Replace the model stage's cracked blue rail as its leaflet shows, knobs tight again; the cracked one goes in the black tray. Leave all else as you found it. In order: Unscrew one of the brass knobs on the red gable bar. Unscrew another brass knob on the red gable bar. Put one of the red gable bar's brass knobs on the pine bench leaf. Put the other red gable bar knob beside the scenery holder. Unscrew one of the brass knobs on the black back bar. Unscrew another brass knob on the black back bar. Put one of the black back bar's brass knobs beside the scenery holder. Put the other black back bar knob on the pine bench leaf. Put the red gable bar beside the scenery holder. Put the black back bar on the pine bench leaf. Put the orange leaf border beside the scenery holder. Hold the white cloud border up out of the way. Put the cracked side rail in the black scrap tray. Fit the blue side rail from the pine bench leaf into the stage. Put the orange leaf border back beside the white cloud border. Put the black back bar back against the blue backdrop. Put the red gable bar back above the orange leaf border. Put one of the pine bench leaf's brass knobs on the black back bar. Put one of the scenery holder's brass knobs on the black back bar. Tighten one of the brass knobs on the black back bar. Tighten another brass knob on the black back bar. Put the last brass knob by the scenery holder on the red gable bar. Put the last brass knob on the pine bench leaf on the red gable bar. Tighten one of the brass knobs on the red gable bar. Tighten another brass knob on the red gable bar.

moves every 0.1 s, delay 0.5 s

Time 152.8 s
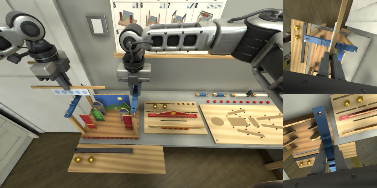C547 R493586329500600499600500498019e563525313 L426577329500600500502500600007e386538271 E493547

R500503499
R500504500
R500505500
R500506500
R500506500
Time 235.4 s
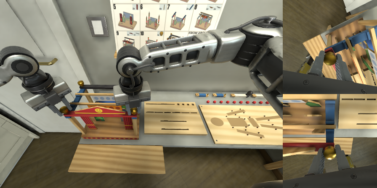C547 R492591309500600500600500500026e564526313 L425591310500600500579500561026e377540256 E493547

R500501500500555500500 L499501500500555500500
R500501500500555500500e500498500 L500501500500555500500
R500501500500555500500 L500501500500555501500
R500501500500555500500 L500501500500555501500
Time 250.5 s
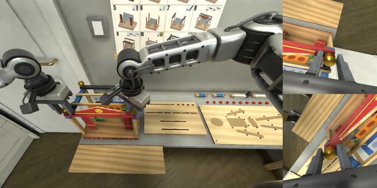C547 R492593309500600500412500547032e563525313 L425593310500600500401500483032e377537257 E493547

R500500500500446500500 L500500500500446500500
R500500500500447500500 L500500500500447500500
R500500500500447500500 L500500500500447500500e499499499
R500500500500446500500 L500500500500447500500
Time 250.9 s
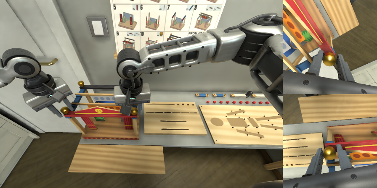C547 R492593309500600500405500468032e564525313 L425593310500600500445500416032e377539257 E493547

R500500500500446500500 L500500500500446500500
R500500500500446500500e501499500 L500500500500446500500
R500500500500446500500 L500500500500446500500
R500500500500447500500 L500500500500446500500
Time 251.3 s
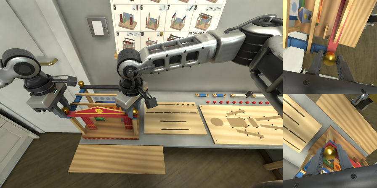C547 R492593309500600500459500409032e563526313 L425593310500600500523500403032e377539256 E493547

R500500500500447500500 L500500500500447500500
R500500500500446500500 L500500500500447500500e499499499
R500500500500446500500 L500500500500446500500
R500500500500447500500 L500500500500446500500
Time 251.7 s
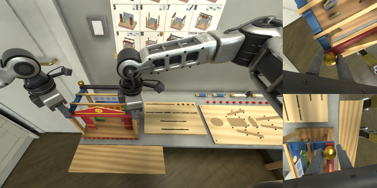C547 R492593309500600500538500408032e564526313 L425593310500600500587500450032e377540256 E493547

R500500500500447500500 L500500500500446500500
R500500500500446500500e500498500 L500500500500446500500
R500500500500446500500 L500500500500447500500
R500500500500446500500 L500500500500447500500
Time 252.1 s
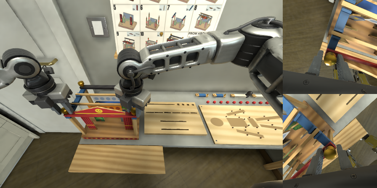C547 R492593309500600500594500465032e564527313 L425593310500600500596500529032e377540256 E493547

R500500500500446499500 L500500500500446500500e498499498
R500500500500447500500 L500500500501446500500
R500500500500454500487 L500500500501454500487
R500500500500491500500 L500500500500492500500
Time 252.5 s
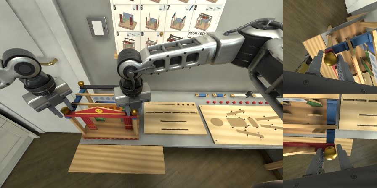C547 R492593309500600500590500544032e564527313 L425593310500600500544500590032e377542257 E493547

R499500500500532500500 L500500500500532500500
R499500500500551500500e500497500 L500500500500550500500
R500500500500554500500 L500500500500554500500
R500500500500554500500 L500500500500554500504
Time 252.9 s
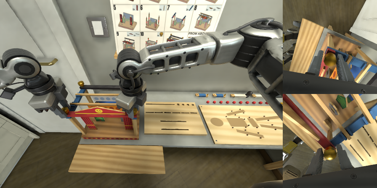C547 R492593309500600500531500595032e564527313 L425593310500600500466500594030e377542256 E493547

R500500500500554500504 L500500500500554500500e500496501
R500500500500554500500 L500500500500554500500
R500500500500553500500 L500500500500553500500
R500500500500553500500e500497500 L500500499500553500500
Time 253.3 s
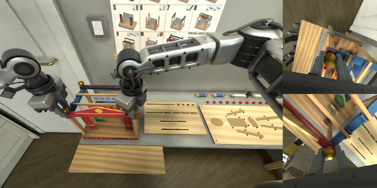C547 R492593309500600500569500572026e563527313 L425593310500600500510500599026e377541256 E493547

R500500500500554500500 L500500499500554500500
R500500500500554500500 L500500500500554500500
R500500500501554500500 L500500500500554501500
R500500500501554500500 L500500500500554501500
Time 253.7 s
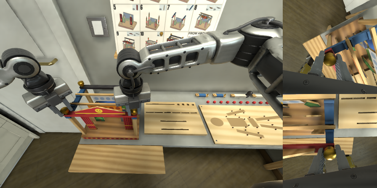C547 R492593309500600500600500499026e563527313 L425593310500600500580500560026e377540256 E493547

R500500500500554500500 L500500500500554500500e500497501
R500500500500554500500e501497500 L500500500500553500500
R500499500500553500500 L499500500500553500500
R499500500500553500500 L500500500500554500500
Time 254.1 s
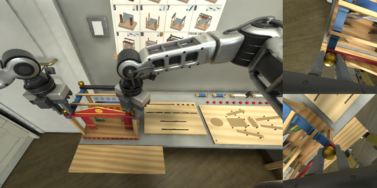C547 R492593309500600499575499434026e563527313 L425593310500600500600500493026e377540256 E493547

R499500500501554500500 L500500500500554500500
R500500500501554500500 L500500500500554500500
R500499500500554500500e500495499 L500500500500554500500
R500499500500554500500 L500500500500554500500e499498500
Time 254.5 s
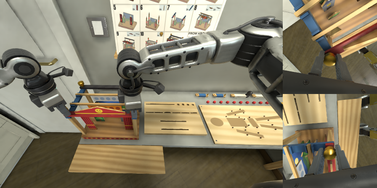C547 R492593309500600500502499400026e563526313 L425593310500600500564500423026e377539256 E493547

R500499500500553500500 L500500500500554500500
R500499500500553500500 L500500500500553500500
R500499500500554500500 L500500500501553500500
R500499500500554500500 L500500500500554500500
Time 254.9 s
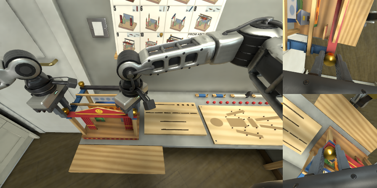C547 R492593309500600500422500437026e563526313 L425593310500600500477500403026e377540257 E493547

R500499500500554500500 L500500500500554500500e500495501
R500499500500554500500 L500500500500554500500
R500499500500550500500 L500500500500550500500
R500499500500531500500 L500500500500531500500
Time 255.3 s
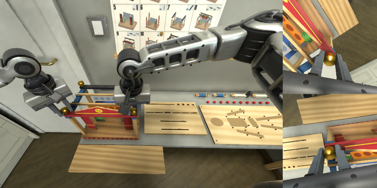C547 R492593309500600500401500513026e563524313 L425593310500600500414500450026e377538257 E493547

R500499500500511500500 L500500500500511500500
hold
hold
hold
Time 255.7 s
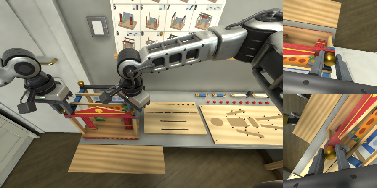C547 R492593309500600500434500575026e563523313 L425593310500600500402500519026e377537257 E493547

hold
hold
R500498500
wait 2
R500498500500477500514 L500500499500477500515
